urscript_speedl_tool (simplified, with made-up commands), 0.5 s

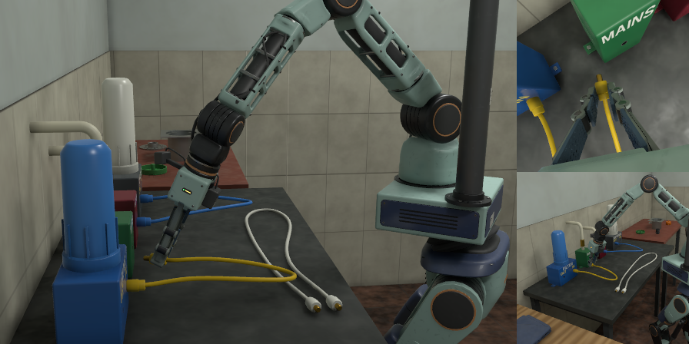R -182 441 1183, -41 91 6, 15 0 99, 19. Base. Camera 1345, 0 23 97, 100 -1 0

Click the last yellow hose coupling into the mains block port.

speedl(in_tool([0.030, 0.121, 0.017, 0.20, -0.05, -0.45]), a=5)
rq_move(255)
set_base([0.000, 0.000, 0.000])
